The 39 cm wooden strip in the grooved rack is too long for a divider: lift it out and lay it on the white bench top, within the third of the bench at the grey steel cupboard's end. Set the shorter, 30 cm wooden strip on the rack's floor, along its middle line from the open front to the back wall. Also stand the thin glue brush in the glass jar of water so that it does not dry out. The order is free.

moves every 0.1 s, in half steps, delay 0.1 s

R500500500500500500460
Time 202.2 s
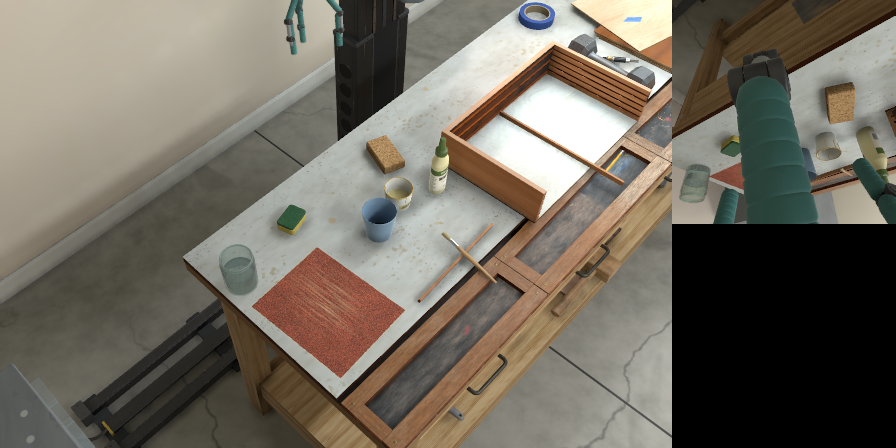C552 R478793625507591458561529573128e517694677

R508502497500498500460
R521502493500496500460
R545504487500494502460
R570508482500490502460
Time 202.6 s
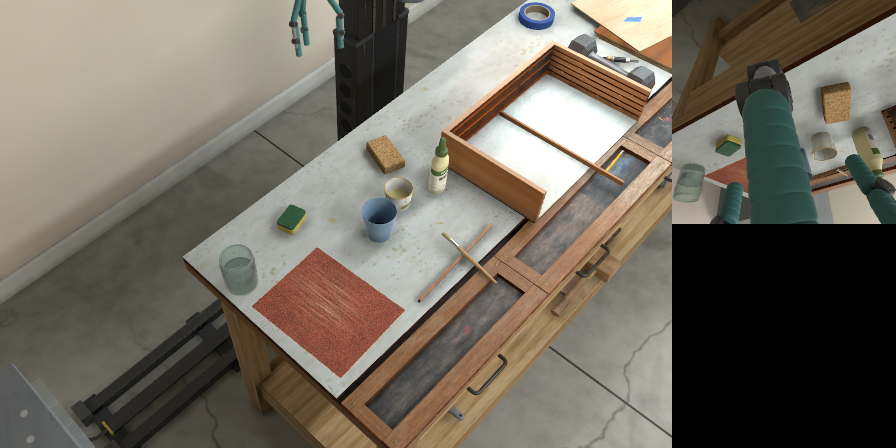C552 R483793623508591458559529575108e520693677

R588510478502488502460
R597510472502486504460
R603510470502484504460
R605510470500484502460
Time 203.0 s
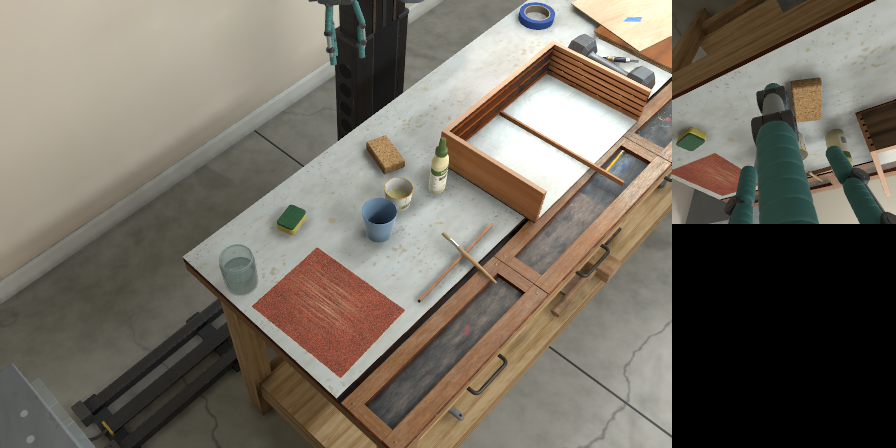C552 R503796617510591461550530581072e532692676

R605508472500484502460
R605506472502484502500
R605506470502484502500
R605506470500484502500
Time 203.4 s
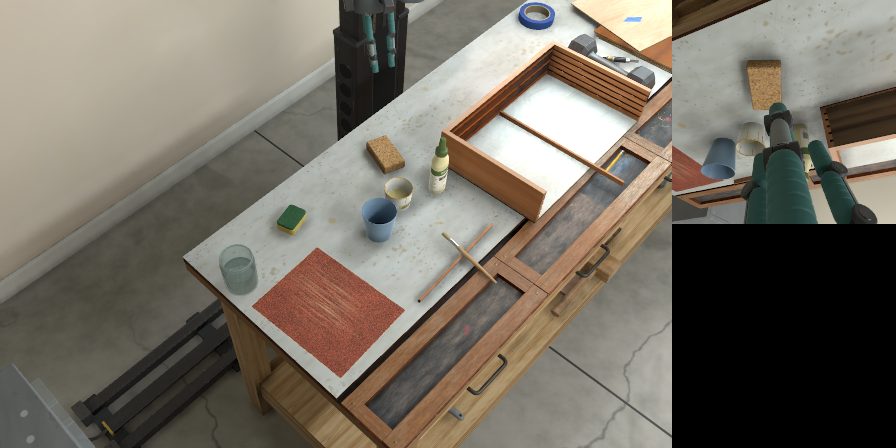C552 R527797611512592463539529587035e544692675

R605504470500484502500
R603504470500484502500
R603506470500484502500
R603506470500484502500
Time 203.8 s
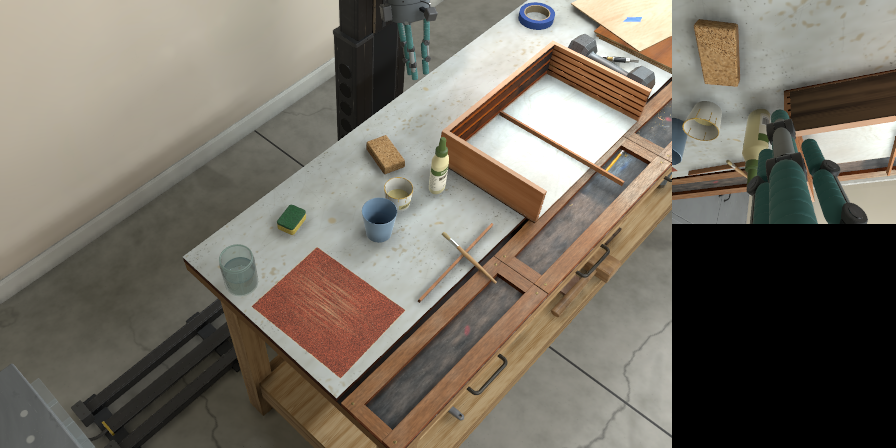C552 R549799604515593466528529591032e554693672

R605506472500484502500
R605508472500484502500
R603512472500484502500
R603516472500484502500
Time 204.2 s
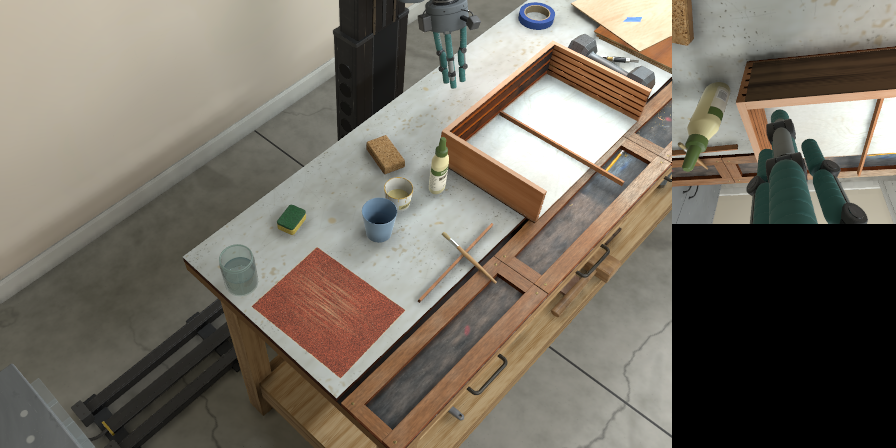C552 R572801598516594469516529595032e564695666

R604520474500484500500
R604524476500484500500
R602530476500484502500
R598538476500486502500
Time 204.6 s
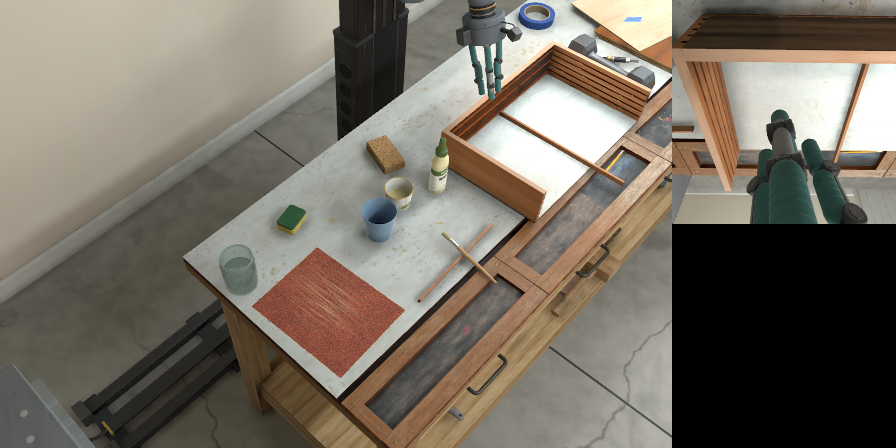C552 R595807592518594473503527596032e576699657

R596544481500486502500
R593550483500484502500
R589554484498486500500
R587560486498486500500
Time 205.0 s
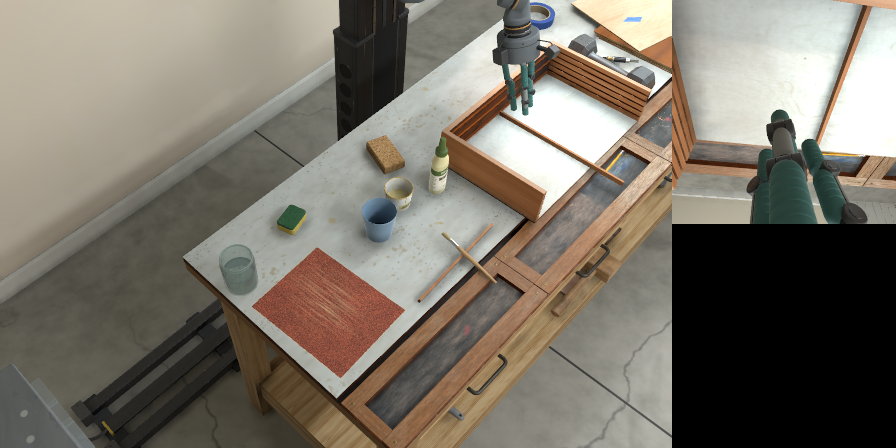C552 R616818588519595475492526596032e588708648

R585562488500486502500
R585564488500486502500
R575560491500486500500
R560552493500488500500
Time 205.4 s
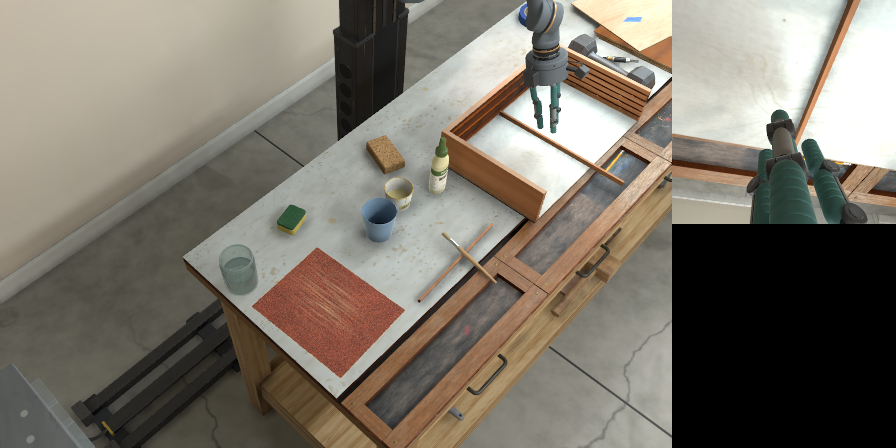C552 R634832586520596479482525595032e601721641

R541540493498492500500
R524528495498496500500
R512516497
R504506498500498498500
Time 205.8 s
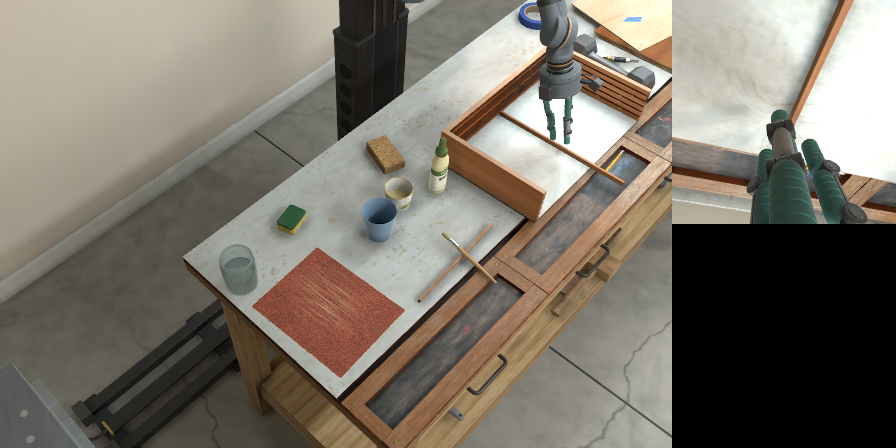C552 R641839585520596479477525594032e606728639

hold
hold
hold
hold
R498504502
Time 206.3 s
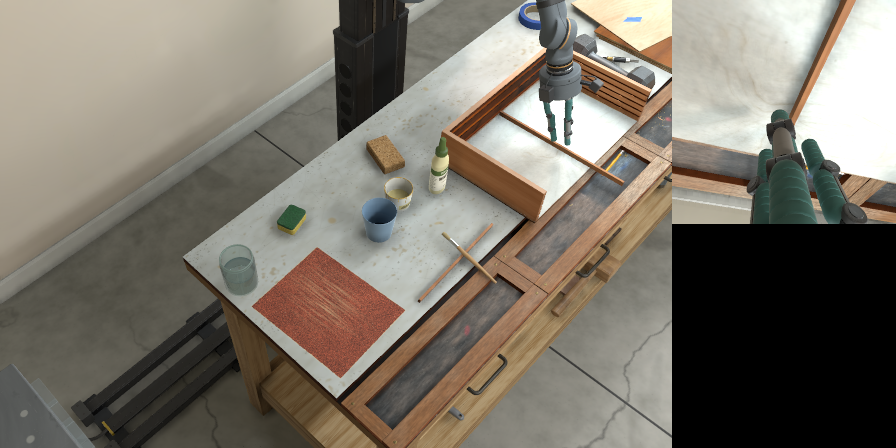C552 R641839585521596480477525594032e606728638

R498506504
R499508506
R499508506
R499508506498500500500
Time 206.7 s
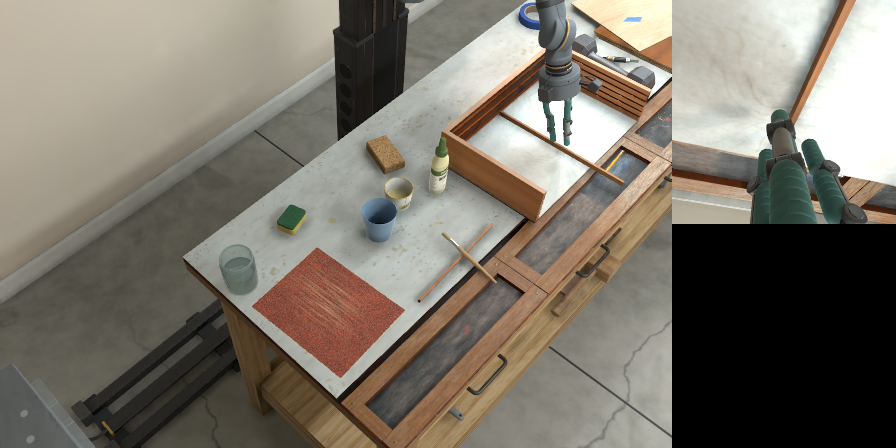C552 R640840586521596480477525594032e606728638

R499510506
R501510506
R500510504
R500510502
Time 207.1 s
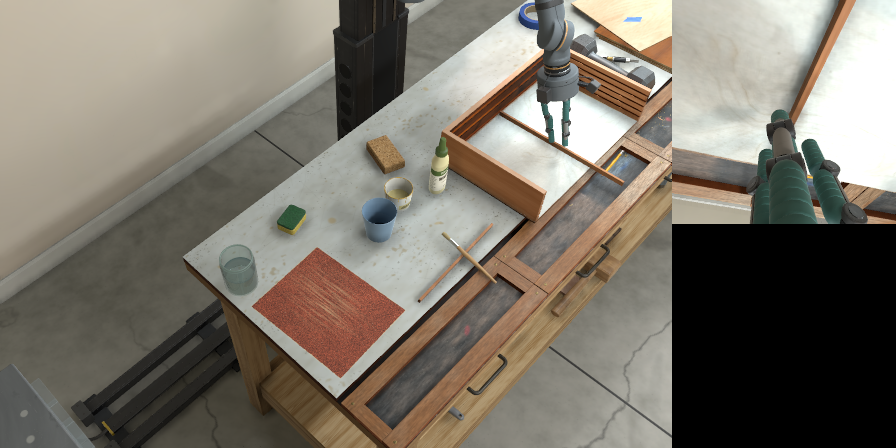C552 R640842587521595479477526594032e607729639

R500510500
R500510500
R500510500
R500510500
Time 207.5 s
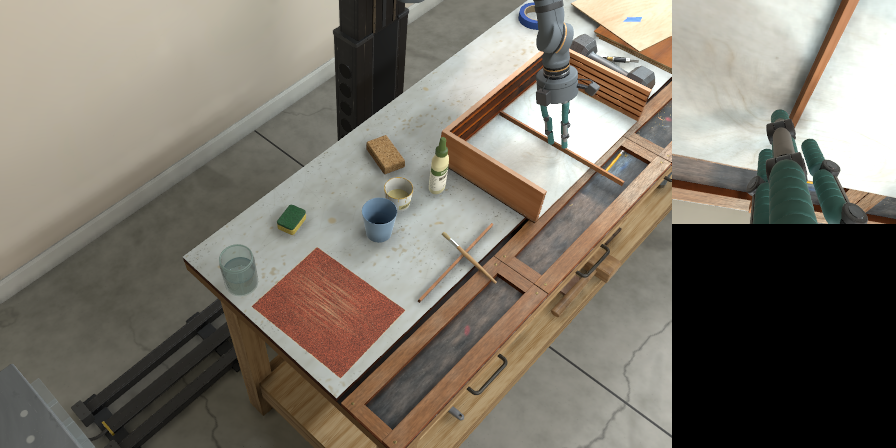C552 R640845588521595479477526594032e607730638

R500510500
R500510500
R500510500
R500510500
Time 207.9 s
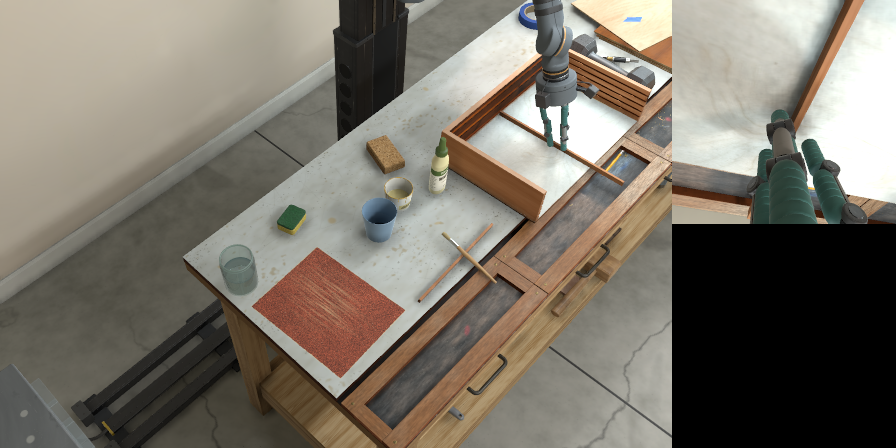C552 R640847588521596479477526594032e607732637

R498510500
R498510500
R500510500
R500500500
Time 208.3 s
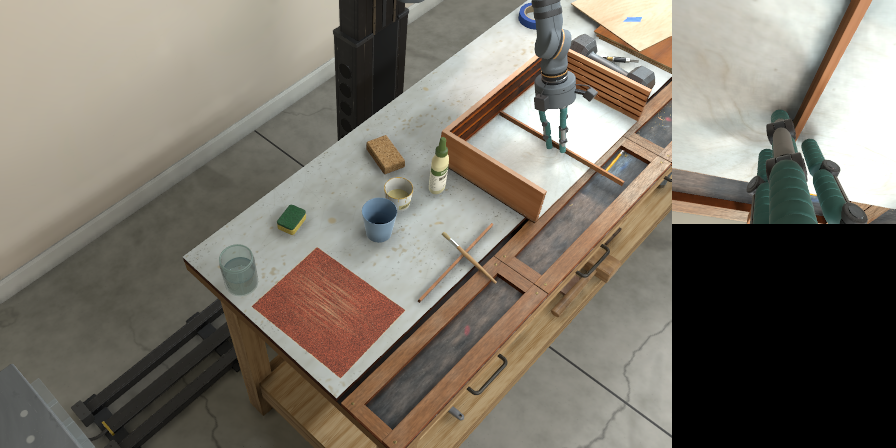C552 R640849588521595479477526594031e608733637

hold
hold
hold
hold
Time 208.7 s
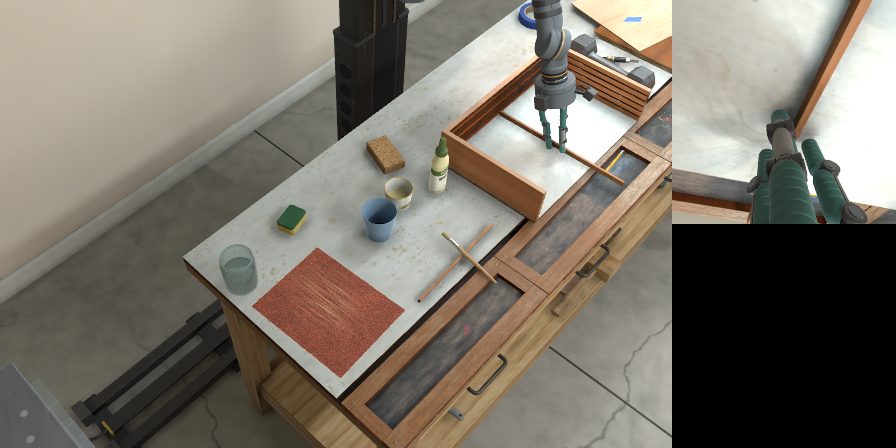C552 R640848588521596479477526594032e607733637

hold
R502504498
R502508498500500500468
hold
hold
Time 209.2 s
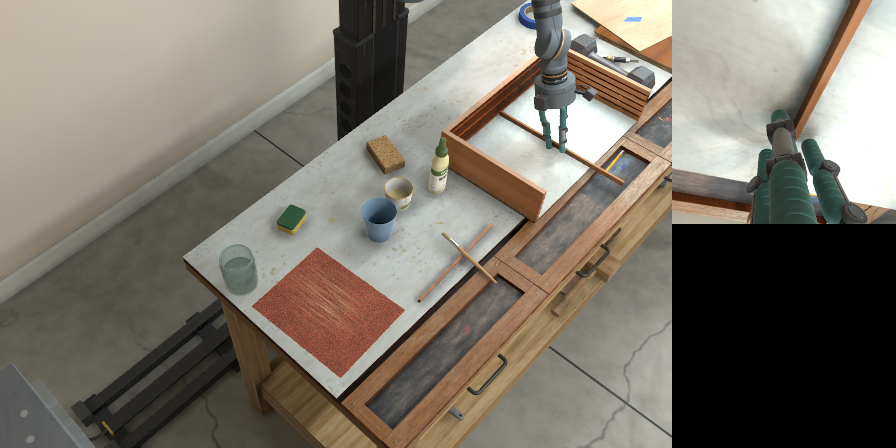C552 R640849588520596479477526594029e608733636

hold
hold
hold
hold
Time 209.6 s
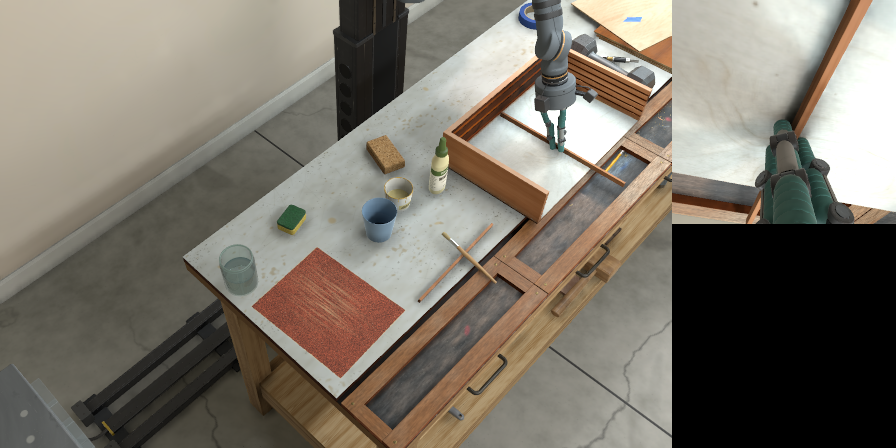C552 R640849587521596479477526594013e608733636

hold
R500498500
R502488498
R505472495
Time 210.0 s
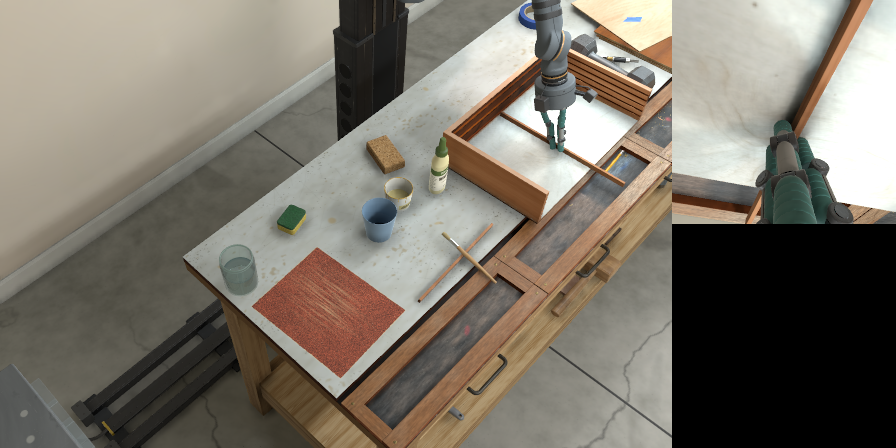C552 R640849587521596479477526594012e608733637

R507448493
R507426493
R504408498
R502396500
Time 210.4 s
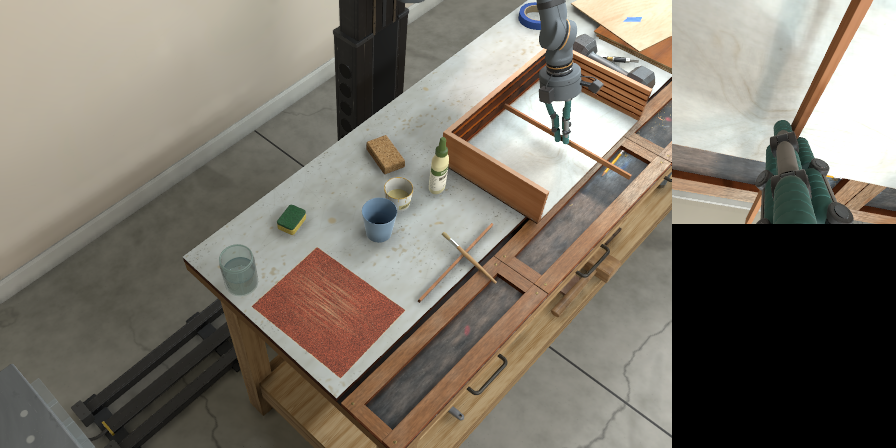C552 R642836586521595479477526594012e606724641

R500392502
R500396500
R500402500
R500416500
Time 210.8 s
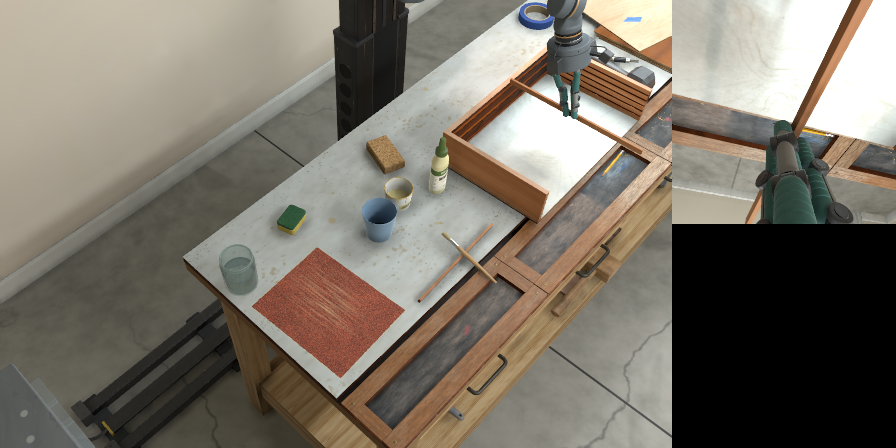C552 R642812586521595478477526594012e601713649

R502440500
R502464500
R502484500
hold
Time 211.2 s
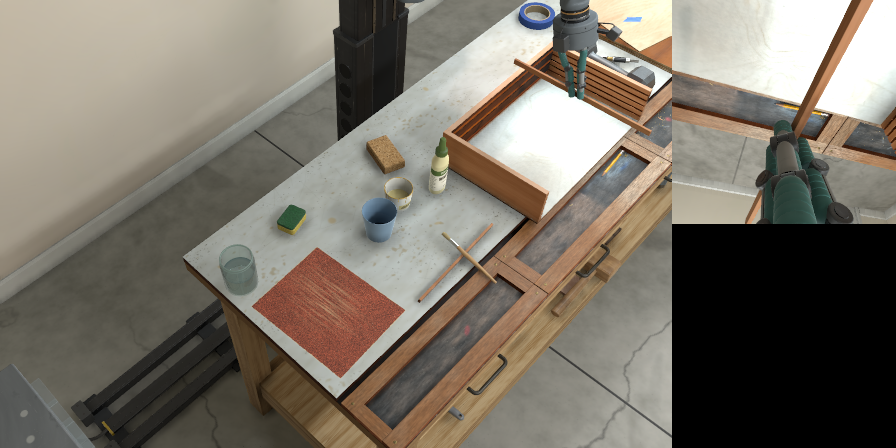C552 R642801586521596479477526594012e600711651

hold
hold
B500498500
B500492500
R498500498 B500484500
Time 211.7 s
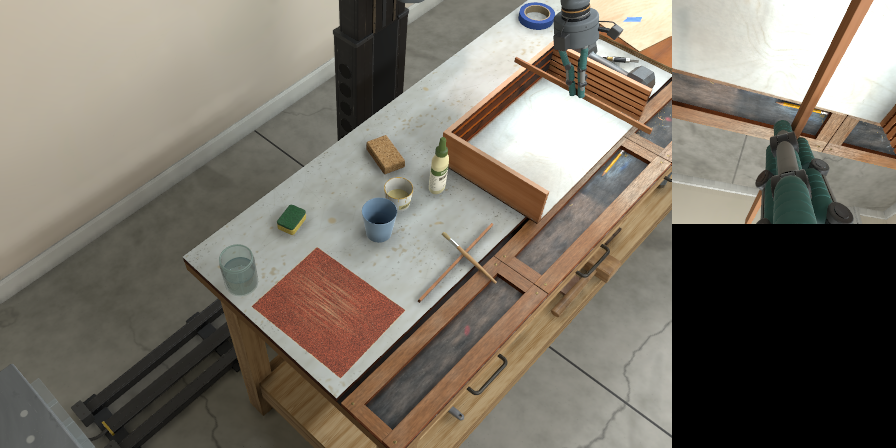C552 R642800586520596479477526594012e599711650

B500474500
B500466500
B501458500
B501452500
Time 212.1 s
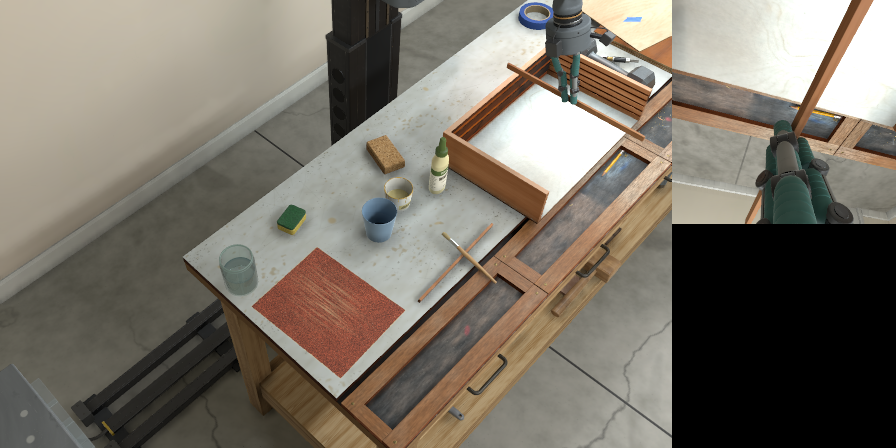C552 R632800577520596479477526594012e589711640

B500446500
B500441500
B501437500
B501435500
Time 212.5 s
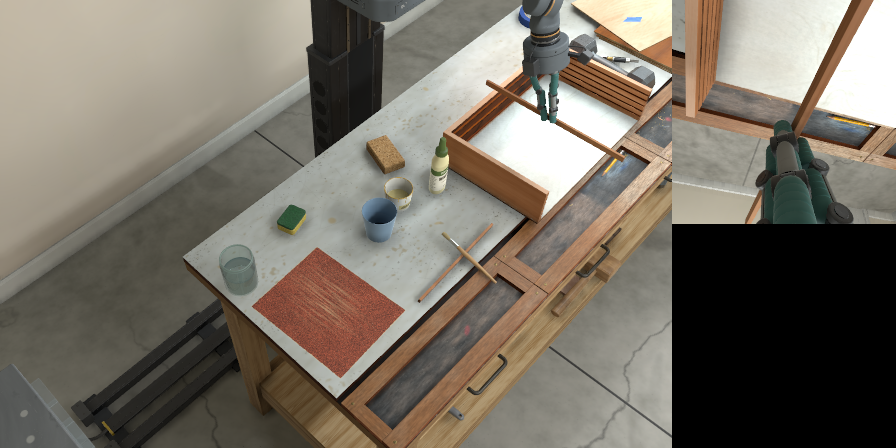C552 R615800560521596479477526594012e571711621

B500432500
B500431500
B501432500
B501434500
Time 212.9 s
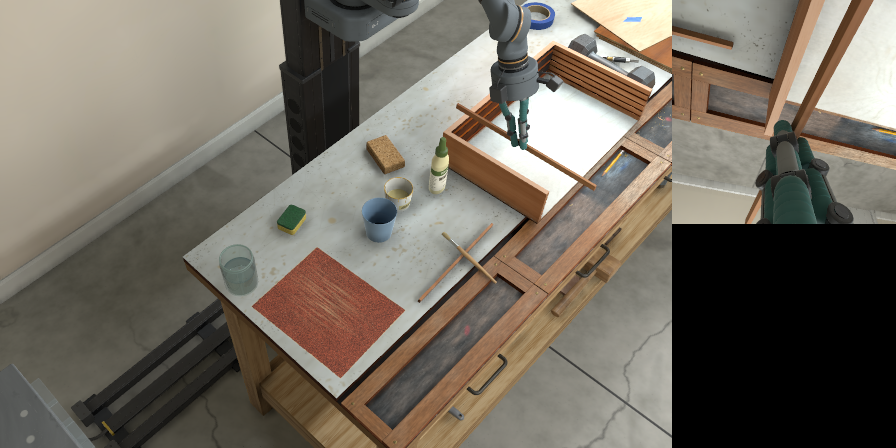C552 R594800538521596479477526594012e550711600

B500435500
B500439500
B501443500
B501449500
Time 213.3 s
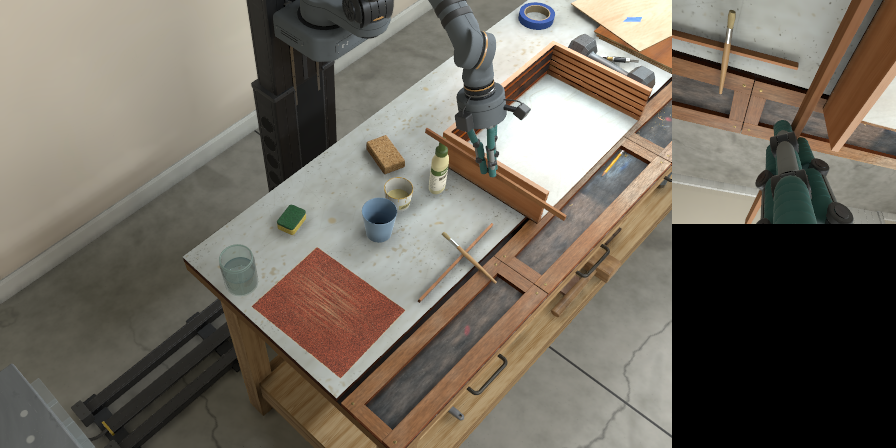C552 R574800518521596479477526594012e530711580

B500456500
B500463500
B500471500
B500478500
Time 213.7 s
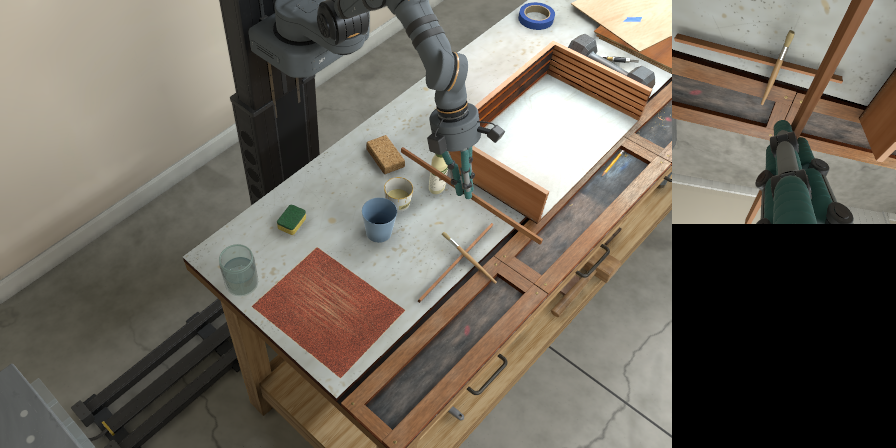C552 R561800504521596479477526594012e518711568

B500487500
hold
hold
hold
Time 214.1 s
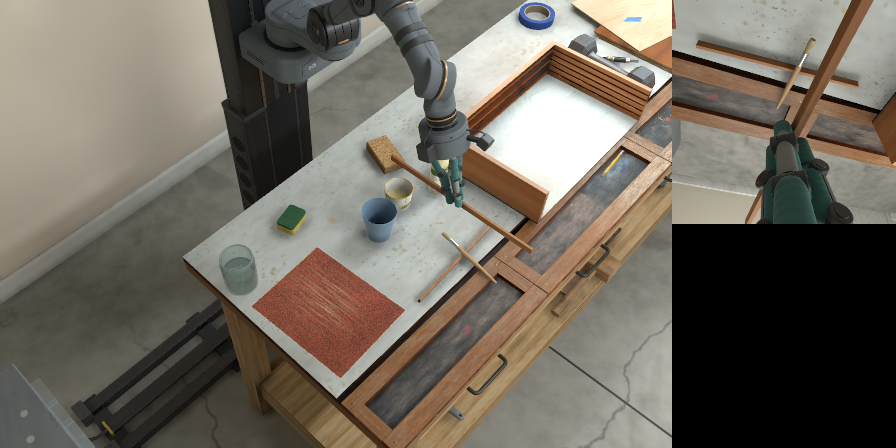C552 R557801501521596479477526594012e516711566

hold
hold
hold
hold
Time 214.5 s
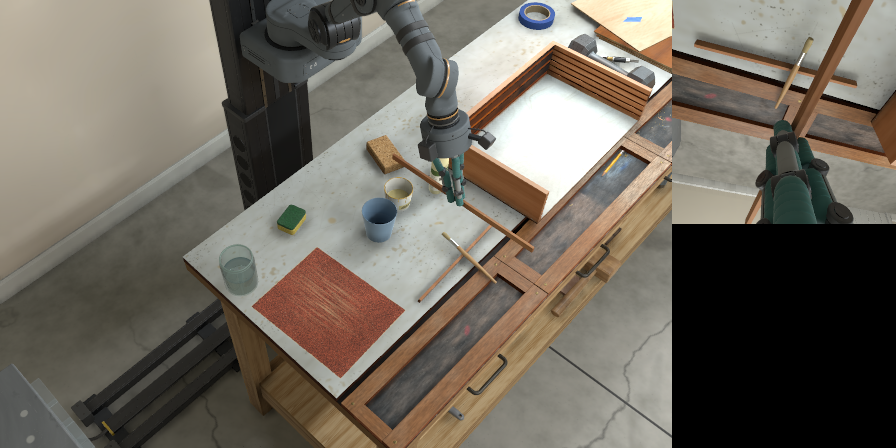C552 R558801501521596479477526594012e516711566

hold
R491502505500496500500
R477506509500488500500
R457508515500480500500
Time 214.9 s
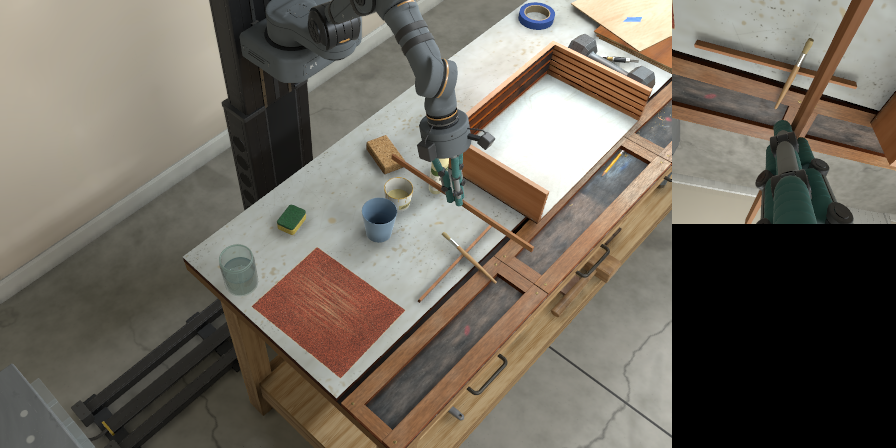C552 R556801502521595479474526593012e514710566

R442512523500472500500
R431516528502468500500
R425518529502464502500
R425518529502462502500
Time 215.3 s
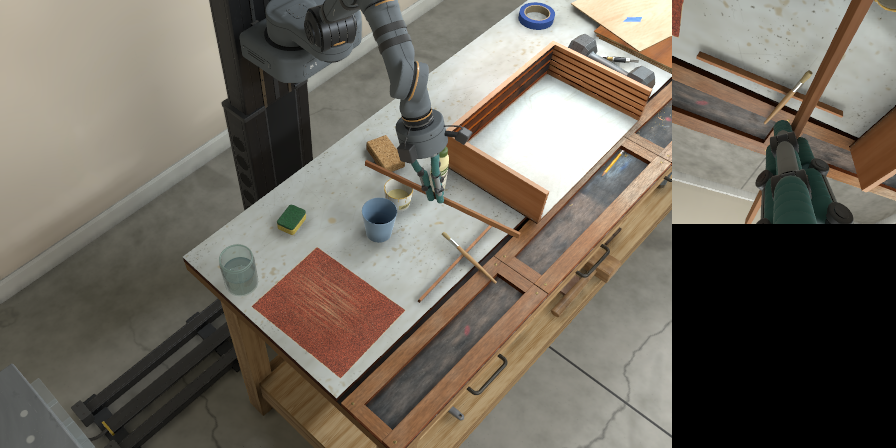C552 R543804507526595484455526585012e504705567

R423518529502462502500
R423518529502462502500
R423520529500462500500
R421520529500462500500
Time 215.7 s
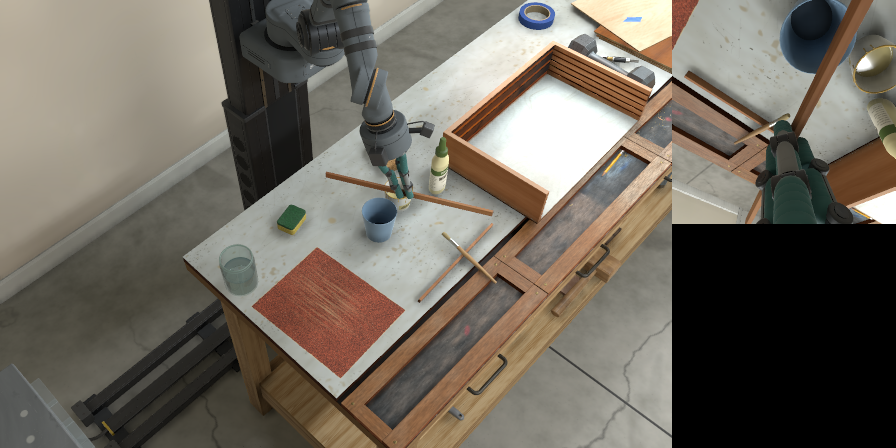C552 R526808514529595492432526569012e492702565

R419520530502462502500
R421522529502462502500
R423524531500462502500
R426524535500462502500
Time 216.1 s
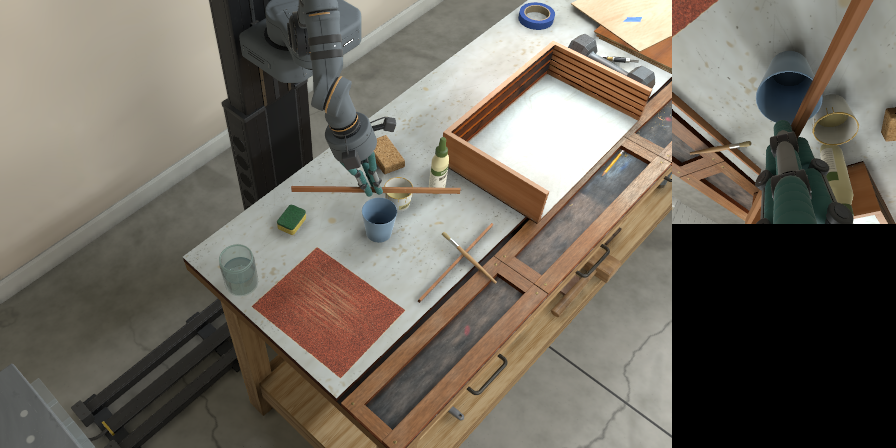C552 R509812520530595501416526547012e481702563

R428524539500462502500
R434530540502460502500
R444538541502460502500
R458548537500462502500
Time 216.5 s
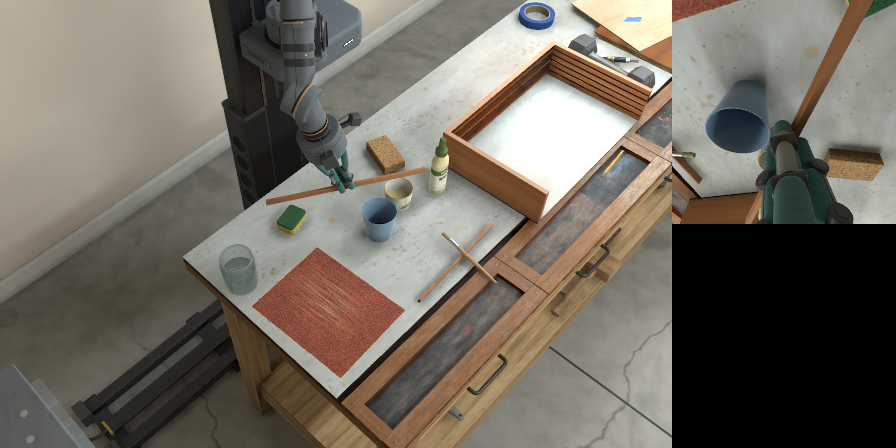C552 R494818529528595509406526520012e473703559

R471558532500464500500
R490572517500466500500
R506582501498470502500
R517582490498478502500
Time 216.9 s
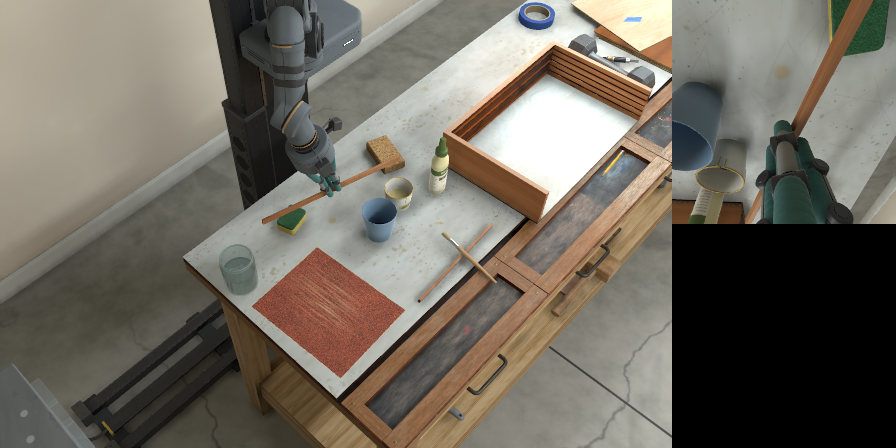C552 R489833534525595517404527495012e472712548

R520570486498488502500
R517554488498494500500
R509540491
R503530494
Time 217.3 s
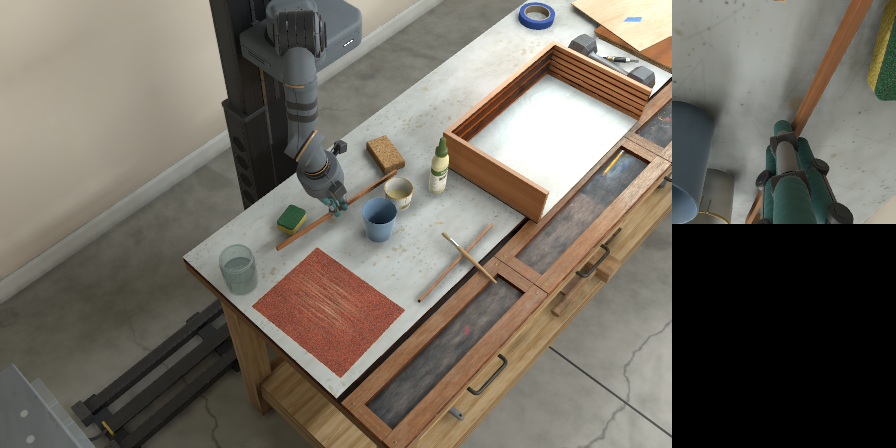C552 R493847532523595519404526486012e476723539

R502520496500500500500
R502510498
R500504500498500500513
hold
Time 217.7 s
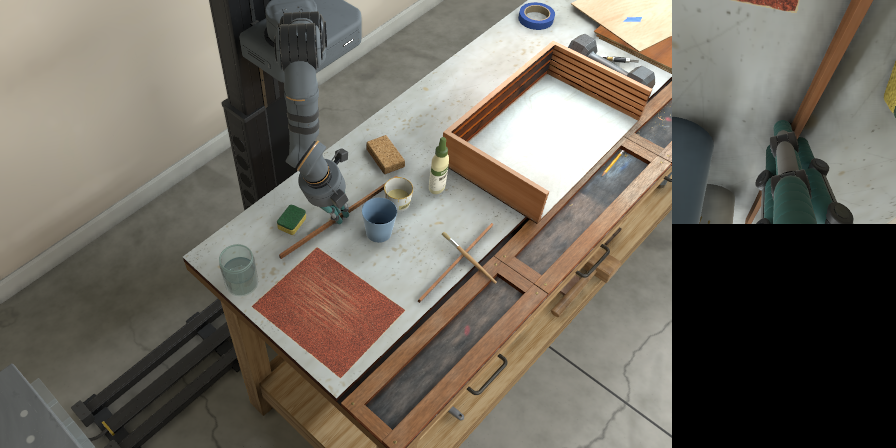C552 R494851531524595520405527485012e476725537

R500500500
hold
hold
hold
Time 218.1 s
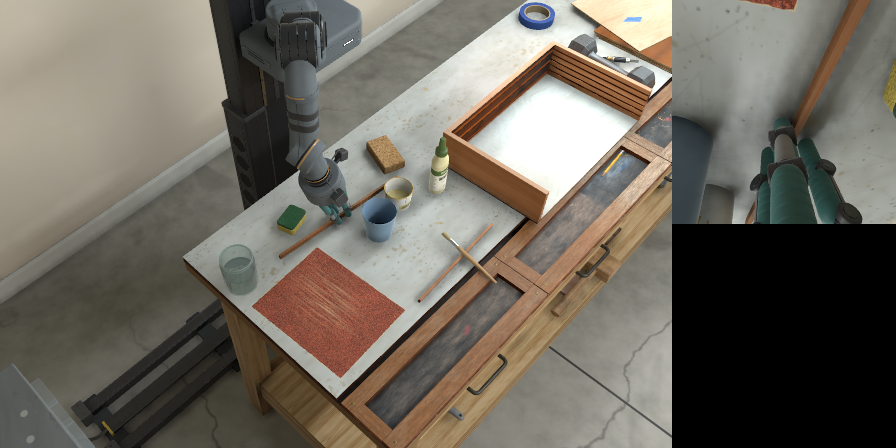C552 R493851531523595519405526485024e476725538

hold
hold
R500488500
R496472502500498502500
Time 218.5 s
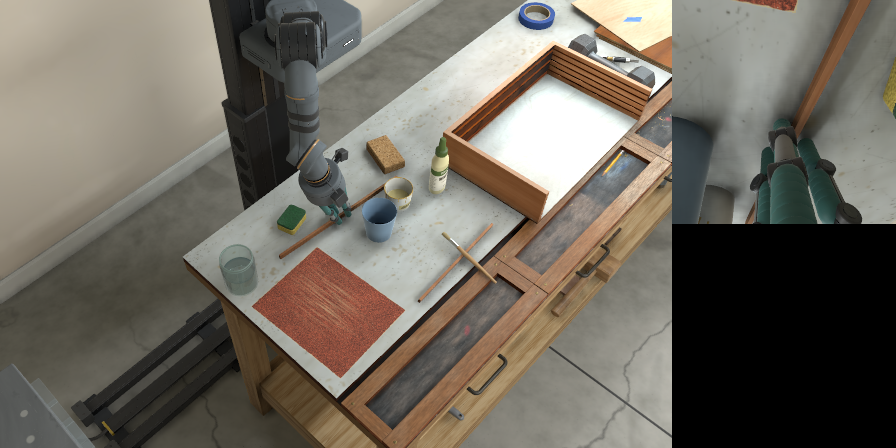C552 R493850531523596519405526485025e476724538

R491450507498496502500
R489430513496492504505
R493414513495486507500
R505408509495482509500
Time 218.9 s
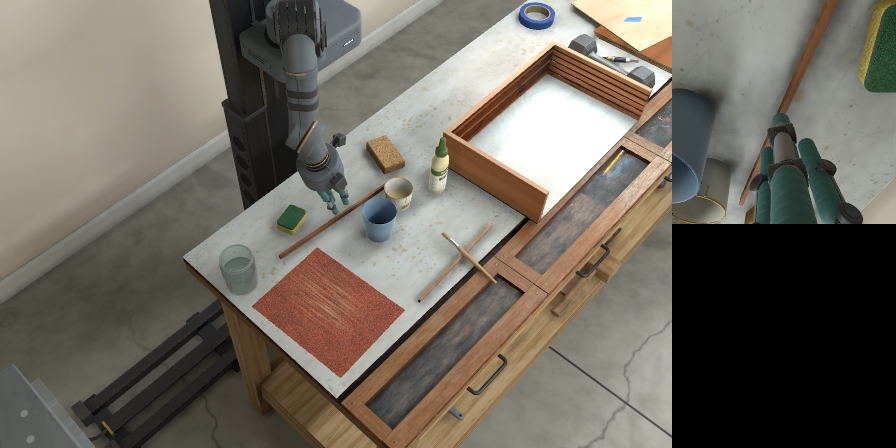C552 R491835533519597517405522478030e476712549

R530416498493480511500
R555428488493480513500
R578444477495482511500
R589462469495484509500
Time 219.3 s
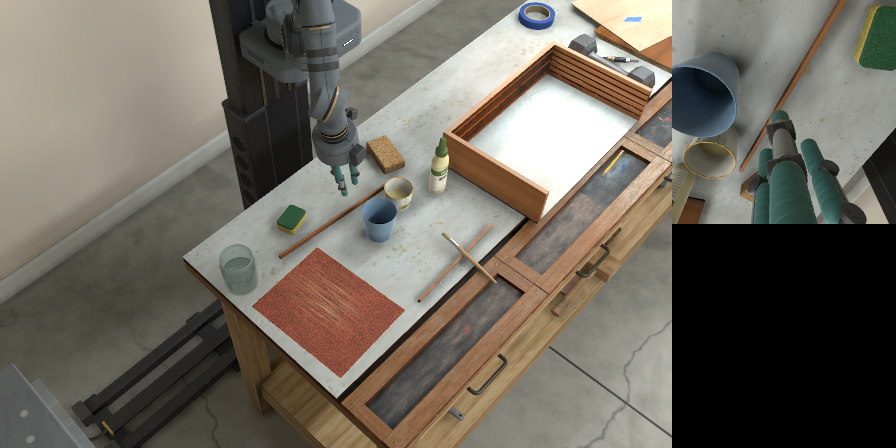C552 R501819531509599513408513464030e486703561

R596478463495484509500
R598490462495484509500
R598502462493484507500
R596512463493484507500
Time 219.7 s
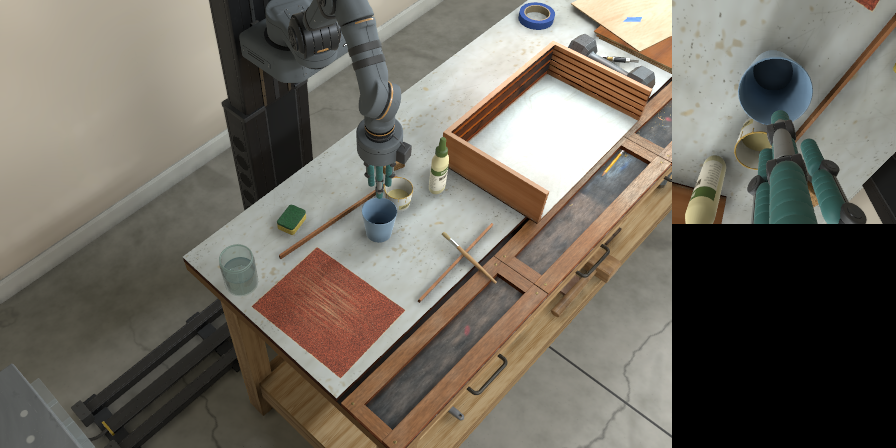C552 R522816523501600510412505453030e502709559

R592522463493484507500
R590532463491482507500
R588542461491480509500
R584550462491480509500
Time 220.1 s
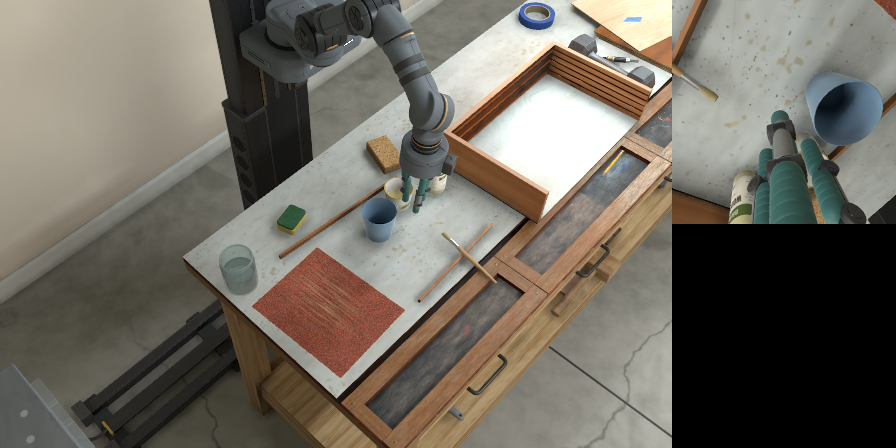C552 R542823515492600505419497441030e519722555

R576558463491482507500
R567562466491482507500
R555560471491484505500
R542552477492488503500
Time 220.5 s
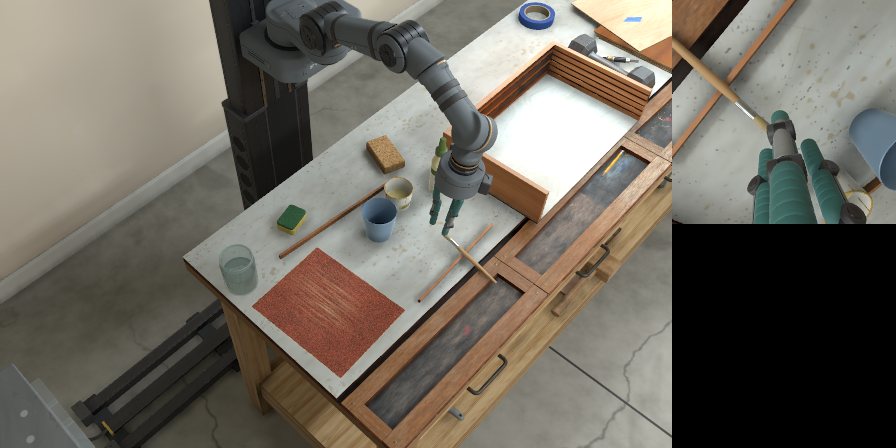C552 R557836508486599498428488432030e532742552

R524540483494494503500
R509528491
R504514496
R502504498500498498500
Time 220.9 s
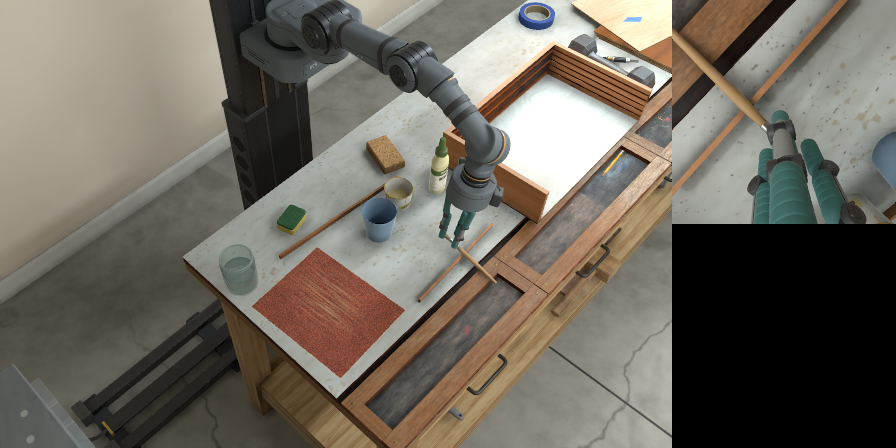C552 R560842506484599496430486430030e535751552

hold
hold
R502508498
R504516498500502500500
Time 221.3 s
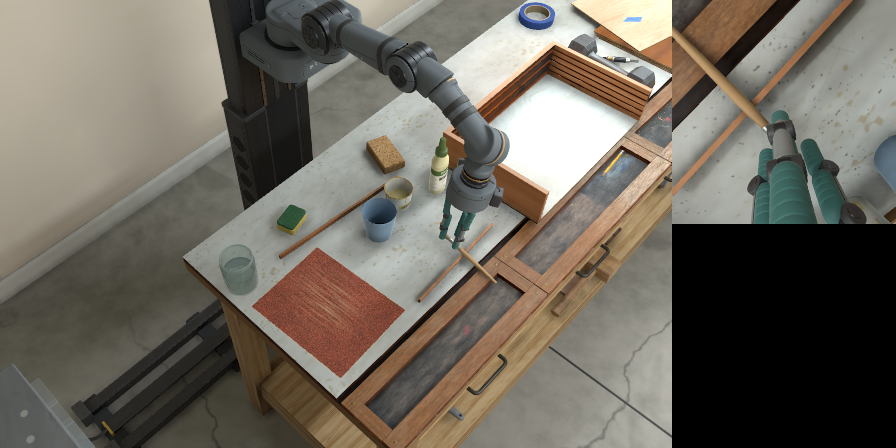C552 R560843505485599495430486430030e535752552

R504520498
R502520498
R500516498
R500514500
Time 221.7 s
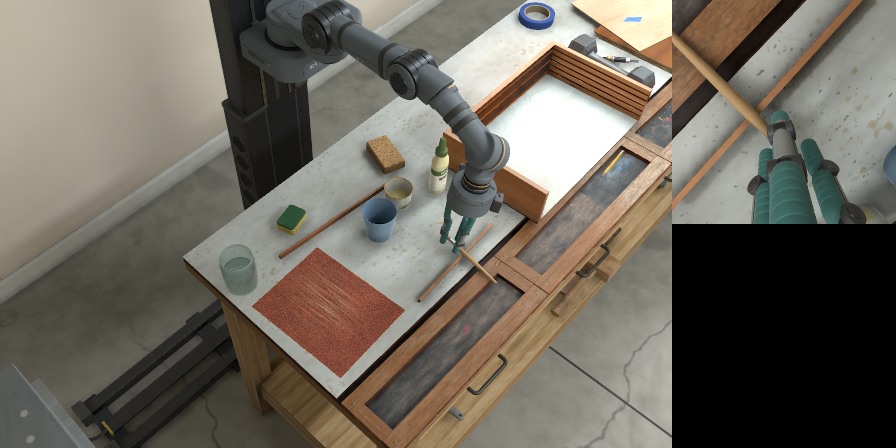C552 R561847505485599496430486430030e536756551

hold
hold
hold
R500500500500500500470
hold
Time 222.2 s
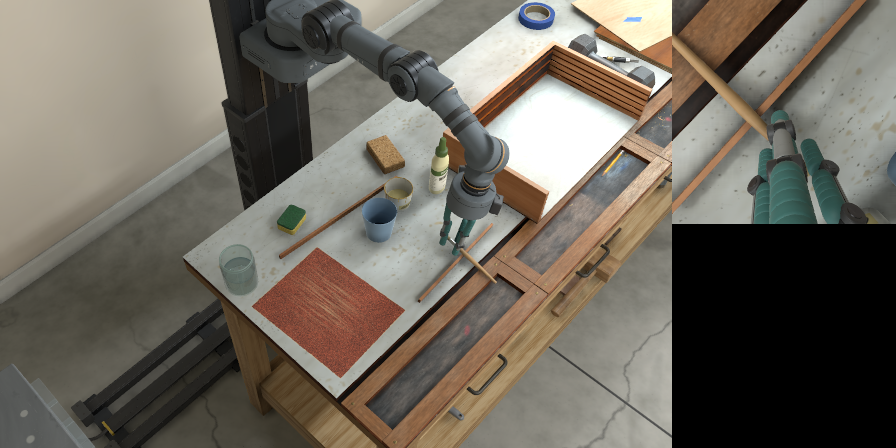C552 R561848505485599496430486430030e536757551

hold
hold
hold
hold
